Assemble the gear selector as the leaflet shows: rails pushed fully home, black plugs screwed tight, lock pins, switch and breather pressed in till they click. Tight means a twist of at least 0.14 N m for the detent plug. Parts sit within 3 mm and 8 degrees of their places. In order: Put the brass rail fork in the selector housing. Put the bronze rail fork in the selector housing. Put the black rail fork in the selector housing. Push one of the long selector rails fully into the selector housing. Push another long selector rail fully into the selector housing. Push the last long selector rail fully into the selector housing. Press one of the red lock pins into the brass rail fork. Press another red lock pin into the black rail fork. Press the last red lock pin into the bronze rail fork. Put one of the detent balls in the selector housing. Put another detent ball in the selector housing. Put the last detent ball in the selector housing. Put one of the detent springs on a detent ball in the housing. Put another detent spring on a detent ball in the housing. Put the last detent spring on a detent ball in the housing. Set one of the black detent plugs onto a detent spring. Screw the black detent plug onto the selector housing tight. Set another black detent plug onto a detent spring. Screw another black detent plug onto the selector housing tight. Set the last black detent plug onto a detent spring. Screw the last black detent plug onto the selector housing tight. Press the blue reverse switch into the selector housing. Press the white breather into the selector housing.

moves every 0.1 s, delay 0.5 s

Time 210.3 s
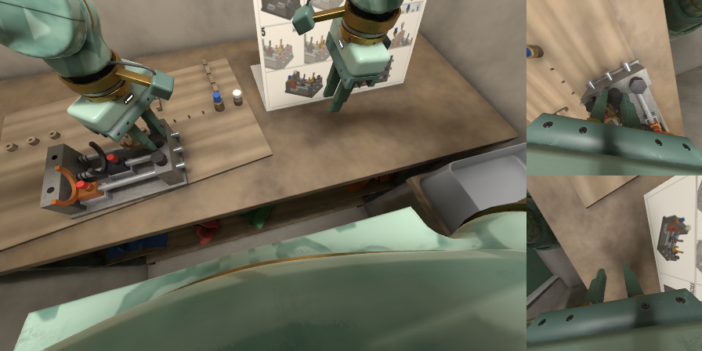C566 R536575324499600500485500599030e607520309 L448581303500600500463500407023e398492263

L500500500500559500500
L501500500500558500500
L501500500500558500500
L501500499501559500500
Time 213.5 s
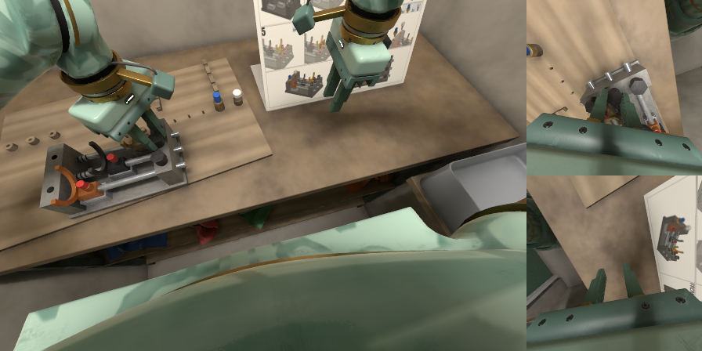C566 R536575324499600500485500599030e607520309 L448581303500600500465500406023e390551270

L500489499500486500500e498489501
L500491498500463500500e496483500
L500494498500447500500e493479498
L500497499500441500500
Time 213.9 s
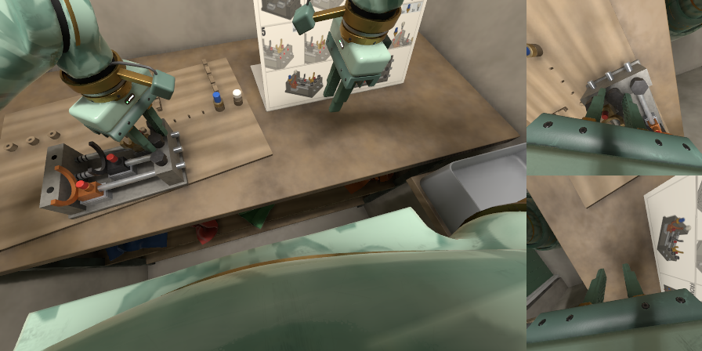C566 R536575324499600500485500599030e607520309 L448581303500600500465500406031e390552269

L500499499500441500500
L500499499500442500500
L501499499500442500500
L501500499500441500500
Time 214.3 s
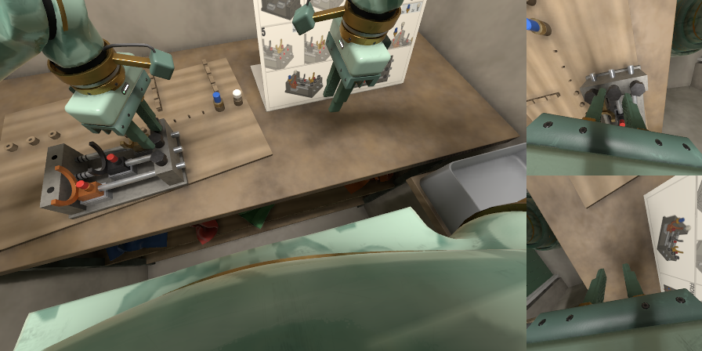C566 R536575324499600500485500599030e607520309 L448578303499600500501500400031e389547270

L501499499501441500500
L500499499501442500500
L500499500500442499500e499485497
L500499500500441499500
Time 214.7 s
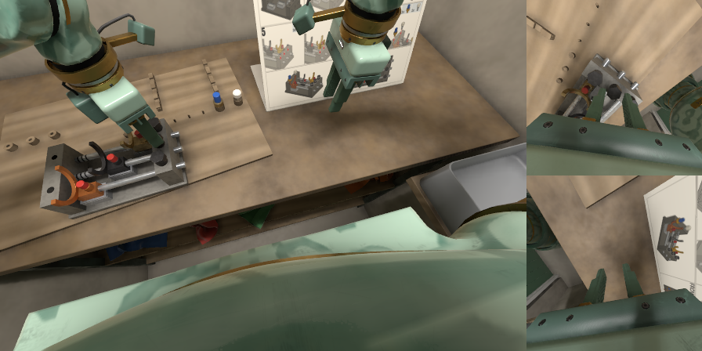C566 R536575324499600500485500599030e607520309 L448577303500600499579500439031e386537269

L500500500500441500500
L501499500499442500500
L501499500499442500500
L500499500500441500500
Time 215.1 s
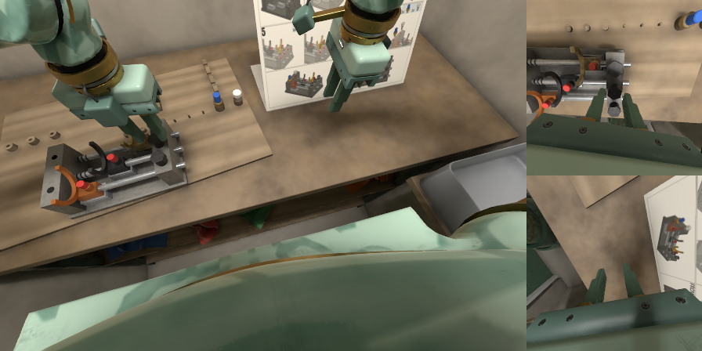C566 R536575324499600500485500599030e607520309 L448577303500600500597500523031e386527268

L500499500500441500500
L500499500500442500500
L500500500500442500500
L500500499500441500500
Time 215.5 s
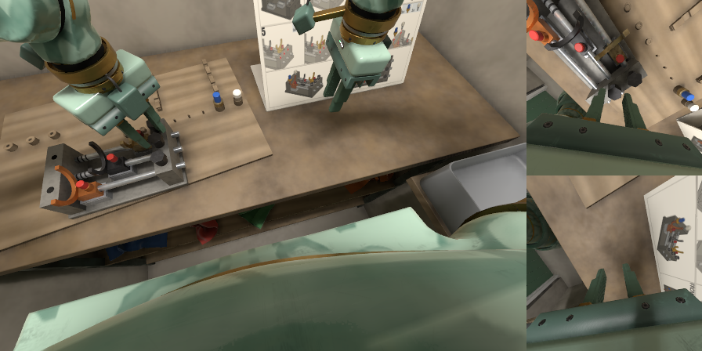C566 R536575324499600500485500599030e607520309 L448577303501600500542500591031e386520266

L500499499500441500500
L500499500500442500500
L500499500500441500500
L499499499500441500500
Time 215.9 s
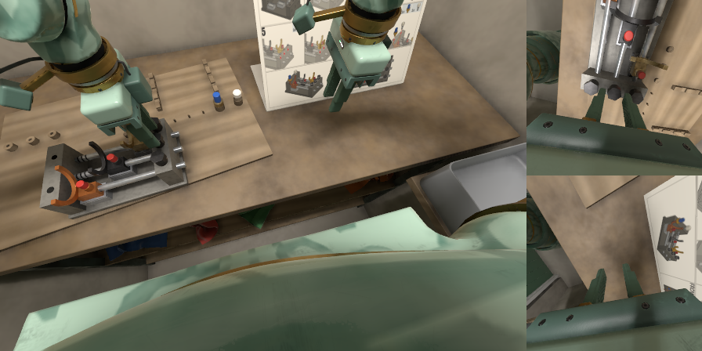C566 R536575324499600500485500599030e607520309 L448577303500600500456500590031e388511265

L499499499500442499500
L500499499500442499500
L500501499500442500500e509487498
L500503499500441500500
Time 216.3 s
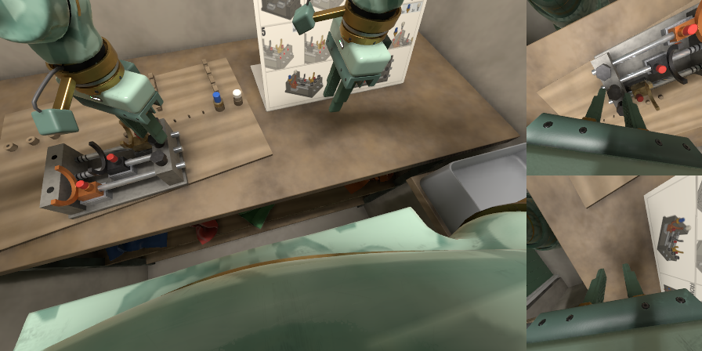C566 R536575324499600500485500599030e607520309 L448577303500600501402500520031e391502264

L500506500500455500500
L500509499500479500500
L500508499500495500500
L500504499
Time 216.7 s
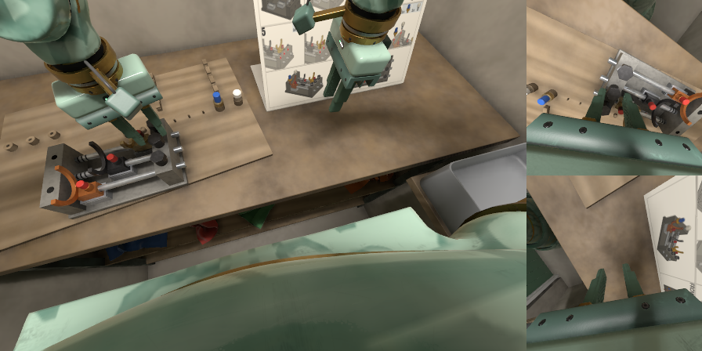C566 R536575324499600500485500599030e607520309 L448577303500600500423500437031e396493262

hold
hold
hold
L500500500500500500469
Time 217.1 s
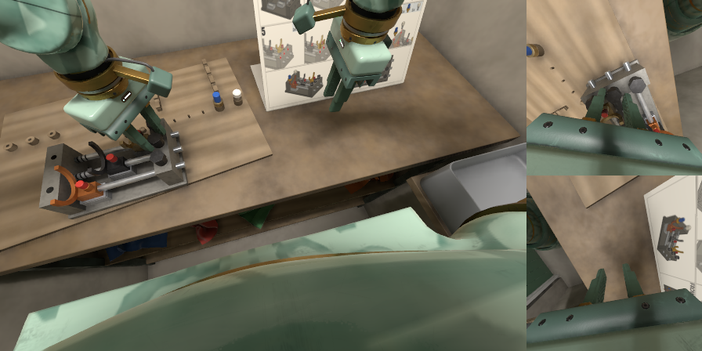C566 R536575324499600500485500599030e607520309 L448580303500600500465500406031e400489263

hold
hold
hold
L500500499500513500500
L500500499500536500500
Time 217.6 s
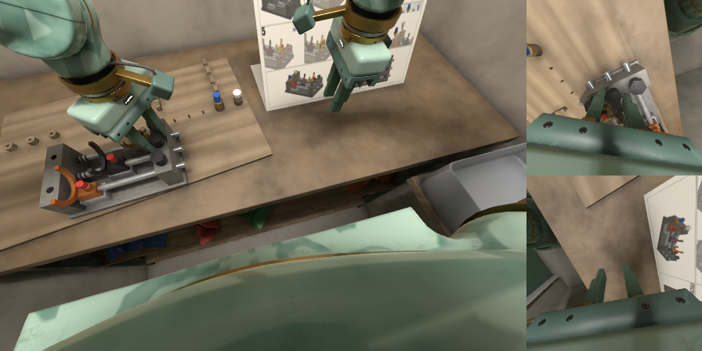C566 R536575324499600500485500599030e607520309 L448581303500600500465500406031e400490263

L500500499500551500500
L500500499500555500500
L500500499500555500500
L500500499500555500500
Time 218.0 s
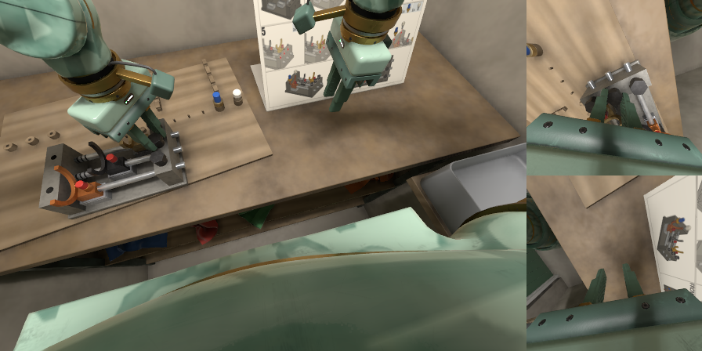C566 R536575324499600500485500599030e607520309 L448581303500600500463500407023e400490263

L500500499500556500500
L500500499500556500500
L500500499500555500500
L500500499500555500500
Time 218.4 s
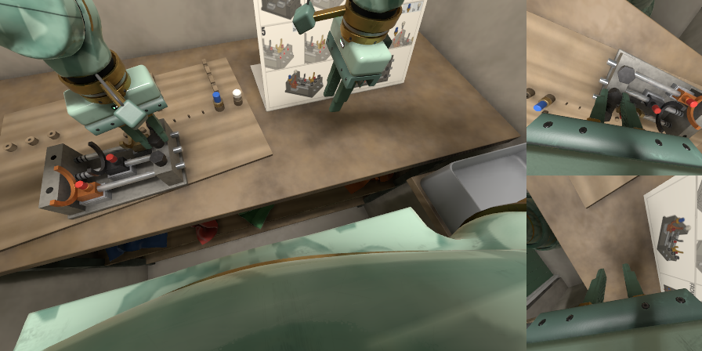C566 R536575324499600500485500599030e607520309 L448581303500600500409500458023e395497264

L500500499500555500500
L500500499500555500500
L500500499500556500500
L500500499500555500500
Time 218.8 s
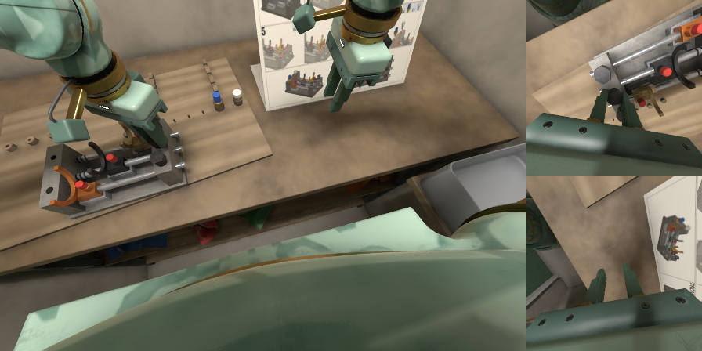C566 R536575324499600500485500599030e607520309 L448581303500600500409500540023e390506265

L500500499500555500500
L500500499500555500500
L500500499500556500500
L500500498500556500500
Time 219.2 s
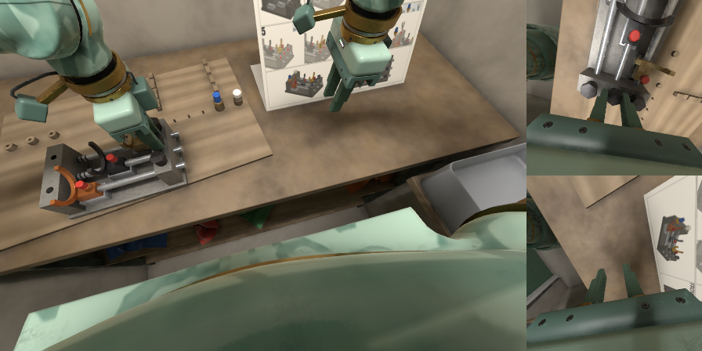C566 R536575324499600500485500599030e607520309 L448581303500600500470500595023e387514266

L500500498500556500500
L500500498500555500500
L500500499500556500500
L500500499500556500500
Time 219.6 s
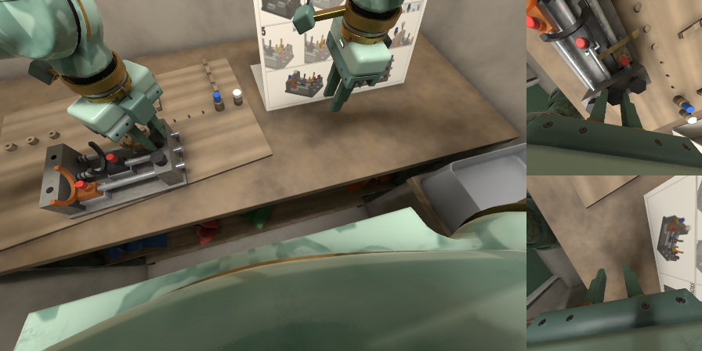C566 R536575324499600500485500599030e607520309 L448581303500600500551500586023e386522267

L500500499500555500500
L500500499500555500500
L500500499500556500500
L500500499500556500500
